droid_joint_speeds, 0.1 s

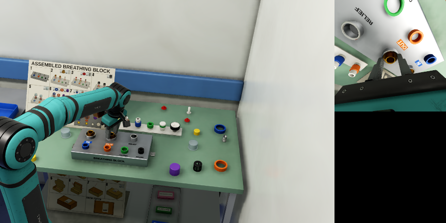R joints 35 -7 116 12 69 -84, 509 -258 874, 14 14 -98, -71 71 0, 38. Base. Camera -713 -251 1845, 80 -17 -57, -16 -98 5

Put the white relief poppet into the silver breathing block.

[0.00, -0.03, -0.12, -0.01, 0.15, 0.03, 0.65, 0.000, 0.000, 0.00]
